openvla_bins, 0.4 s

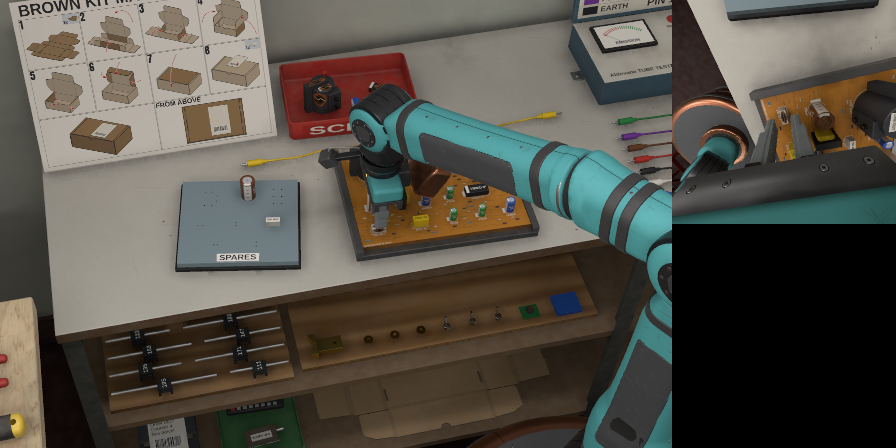R 71 -16 1851, 0 63 77, -18 -76 62, 20. Camera 2287, 1 -63 -77

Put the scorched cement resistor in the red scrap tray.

128 139 141 128 128 128 47
